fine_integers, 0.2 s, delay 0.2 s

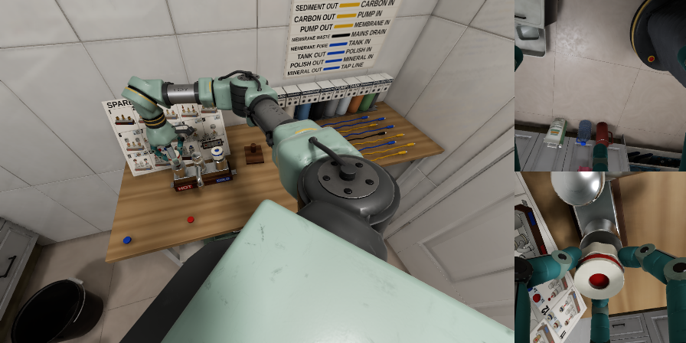R 572 -306 150, -1 -1 -100, -9 100 -1, 36, tips 0 -27 146, 23 13 145, -22 12 146. L 344 385 337, 0 0 -100, 0 -100 0, 142, tips 0 82 147, 71 -41 147, -71 -41 147. Base. Head -57 50. Camera 67 -64 652, 34 -54 -77, -84 -54 0
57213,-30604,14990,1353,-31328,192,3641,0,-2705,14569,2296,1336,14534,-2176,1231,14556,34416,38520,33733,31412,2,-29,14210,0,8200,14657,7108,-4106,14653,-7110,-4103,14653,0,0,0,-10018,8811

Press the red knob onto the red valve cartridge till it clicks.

57224,-30615,14543,1346,-31327,202,2156,0,249,13054,-794,-851,12346,749,-1028,12357,34416,38514,33733,31406,4,-30,14210,0,8202,14656,7109,-4106,14652,-7110,-4103,14653,-2,4,2,-10018,8811
